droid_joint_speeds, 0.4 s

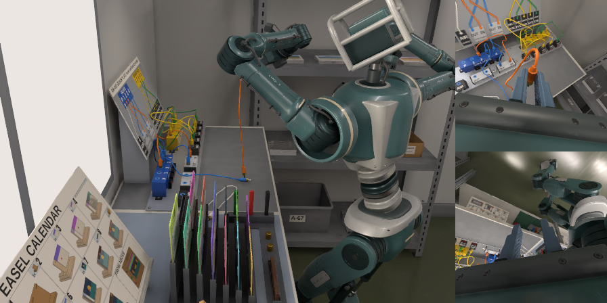R joints 76 110 -30 133 141 -107 -48, 188 -329 351, 3 28 -96, -100 3 -3, 32. L joints 129 22 -88 114 78 -95 -87, 445 39 431, 79 5 -61, 6 -100 -1, 14. Torso joints 381. Base. Camera -564 1226 807, 63 -66 -41, -71 -70 2

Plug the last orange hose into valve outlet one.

[0.00, 0.00, 0.00, 0.00, 0.00, 0.00, 0.00, 0.70, -0.30, -0.14, -0.32, 0.06, -0.64, 0.21, 0.24, 0.94, 0.000, 0.000, 0.000, 0.000]
